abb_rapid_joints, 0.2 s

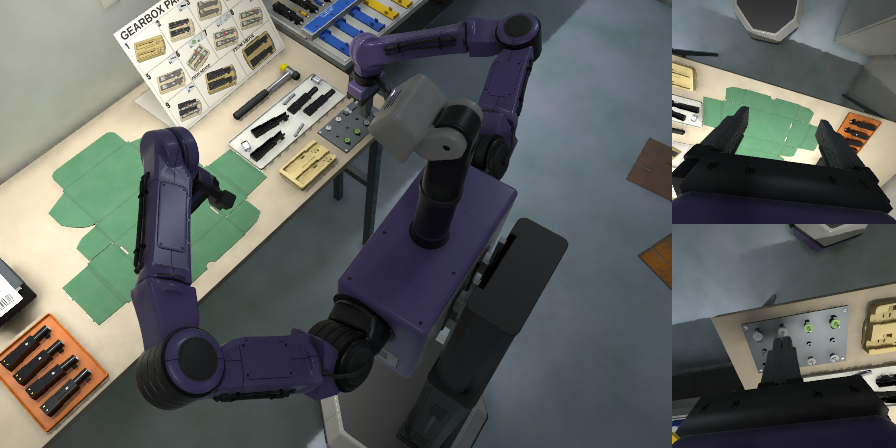R joints 151 75 16 113 -58 -86 59, 433 -401 56, 0 0 -100, 11 99 0, 1. L joints 152 44 54 107 96 111 -167, 427 189 309, 0 0 -100, 0 100 0, 94. Torso joints 686. Base. Camera -108 499 1260, 29 -41 -86, -82 -57 0
T_ROB_R: MoveAbsJ [151.4,74.7,15.9,113.0,-57.7,-85.8,58.8], vmax, fine, tool0;
T_ROB_R: g_MoveTo 0.6;
T_ROB_L: MoveAbsJ [151.7,43.5,53.7,106.7,96.3,110.8,-166.6], vmax, fine, tool0;
T_ROB_L: g_MoveTo 94.0;
Set_torso [686.2];
Set_base [0.0,0.0,0.0];

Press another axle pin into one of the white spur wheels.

T_ROB_R: MoveAbsJ [150.6,74.5,16.0,112.8,-58.1,-85.0,58.5], vmax, fine, tool0;
T_ROB_R: g_MoveTo 0.0;
